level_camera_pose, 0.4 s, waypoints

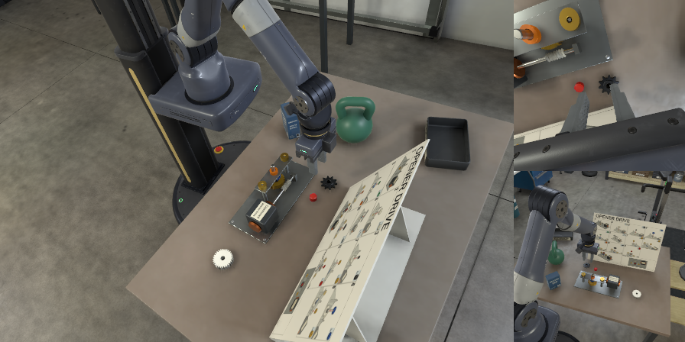R 35 714 576, 0 100 0, 57 0 82, 34. Base. Camera 1541, -13 77 62, 99 17 0
R509678394500600500557500582034 B500500500

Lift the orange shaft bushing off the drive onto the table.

R486672396500600499557501582034 B501501500
